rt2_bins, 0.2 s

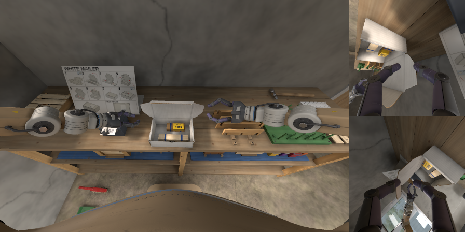R 455 -172 195, 45 79 -42, -71 3 -71, 27, tips 0 -23 146, 0 21 146. L 444 199 145, 52 -58 -62, 74 67 0, 28, tips 0 23 146, 0 -22 146. Base. Head 0 52. Camera 93 0 620, 61 0 -79, 0 -100 0

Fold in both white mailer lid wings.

0 131 120 121 138 167 110 200 128 128 128 128 128 128 134 131 131 125 125 114 199 128 128 128 128 128 128 128 128 128 128 128
